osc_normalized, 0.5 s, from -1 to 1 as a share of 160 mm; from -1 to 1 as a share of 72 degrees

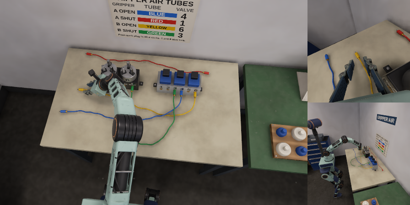R 652 278 55, 17 67 -73, 97 -24 1, 37. Base. Camera 141 -130 1186, 38 3 -92, 11 -99 1

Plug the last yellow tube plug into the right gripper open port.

[0.023, 0.137, -0.060, -0.005, 0.002, 0.020, 0.41, 0.000, 0.000, 0.000]
